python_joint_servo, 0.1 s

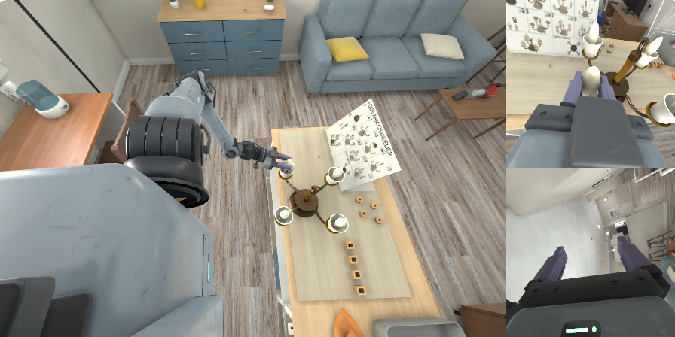R joints -20 138 -18 126 57 -50 26, 579 -395 1560, 98 -5 18, 18 24 -95, 94. L joints -11 69 -63 86 51 11 68, 368 466 1015, 92 -21 -33, -23 -97 0, 33. Torso joints 690. Base. Head 85 63. Camera 165 62 1802, 4 44 -89, 100 -9 0
right.servo_j([-0.351, 2.417, -0.308, 2.203, 1.001, -0.872, 0.456])
right.gripper.move(0.094)
left.servo_j([-0.186, 1.208, -1.100, 1.497, 0.884, 0.192, 1.194])
left.gripper.move(0.033)
torso.move(0.690)
base.move(0.000, 0.000, 0.000)
head.move(1.483, 1.108)

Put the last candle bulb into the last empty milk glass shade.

left.servo_j([-0.185, 1.201, -1.100, 1.489, 0.884, 0.196, 1.194])
left.gripper.move(0.029)
head.move(1.481, 1.108)
